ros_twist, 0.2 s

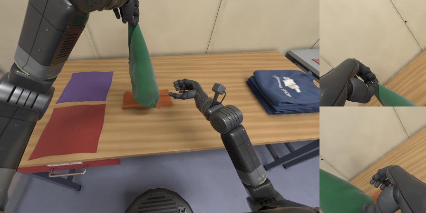R 478 -109 1012, 45 86 -26, 89 -46 0, 46, tips 15 17 124, 21 77 125, 4 78 125, -13 78 122, -27 80 109. L 527 23 1242, 46 -9 -88, -86 18 -47, 0, tips 16 -46 122, 22 -57 125, 4 -55 124, -13 -51 122, -28 -53 110. Base. Head -6 49. Camera 85 -9 1389, 63 -7 -77, -10 -99 0

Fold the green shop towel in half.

right_twist: {linear: {x: 0.000, y: 0.000, z: 0.000}, angular: {x: 0.00, y: 0.00, z: 0.00}}
right_gripper: {position: 0.046}
right_thumb: {thumb_x: 0.000, thumb_y: 0.000, thumb_z: 0.000}
right_index: {index_x: 0.000, index_y: 0.000, index_z: 0.000}
right_middle: {middle_x: 0.000, middle_y: 0.000, middle_z: 0.000}
right_ring: {ring_x: 0.000, ring_y: 0.000, ring_z: 0.000}
right_little: {little_x: 0.000, little_y: 0.000, little_z: 0.000}
left_twist: {linear: {x: -0.003, y: 0.001, z: 0.000}, angular: {x: -0.07, y: -0.02, z: -0.16}}
left_gripper: {position: 0.000}
left_thumb: {thumb_x: 0.000, thumb_y: 0.000, thumb_z: 0.000}
left_index: {index_x: 0.000, index_y: 0.000, index_z: 0.000}
left_middle: {middle_x: 0.000, middle_y: 0.000, middle_z: 0.000}
left_ring: {ring_x: 0.000, ring_y: 0.000, ring_z: 0.000}
left_little: {little_x: 0.000, little_y: 0.000, little_z: 0.000}
cmd_vel: {linear: {x: 0.000, y: 0.000}, angular: {z: 0.00}}
head: {pan: 0.00, tilt: 0.00}
